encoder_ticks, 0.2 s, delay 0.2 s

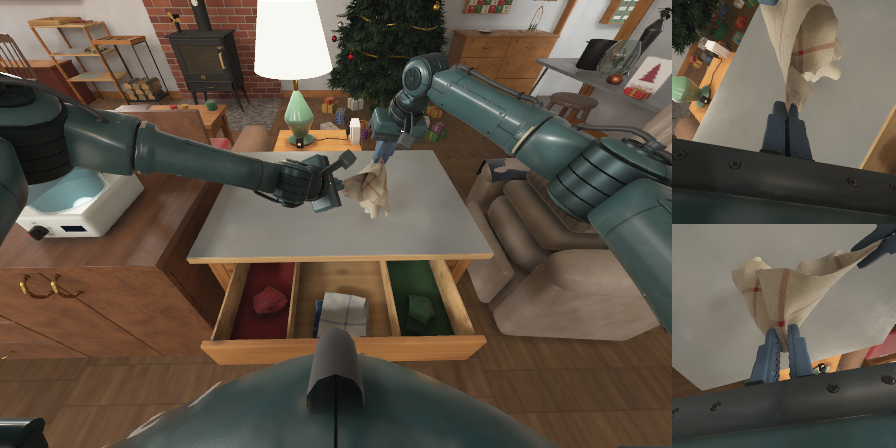R joints 86 20 -75 58 79 -78 29, 659 -111 1003, 29 22 -93, -16 97 18, 11. L joints 102 20 -122 95 -149 36 36, 605 -6 957, 73 -39 -57, -68 -28 -68, 2. Torso joints 389. Base. Head 0 45. Camera 111 0 1319, 71 0 -71, 0 -100 0
3028,2274,1200,2705,2950,1155,2373,11,3206,2272,663,3131,352,2460,2460,2,389,0,0,2048,2048,2561

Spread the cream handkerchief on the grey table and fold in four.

3031,2266,1200,2678,2947,1160,2342,6,3230,2269,652,3123,381,2445,2402,0,389,0,0,2048,2048,2561
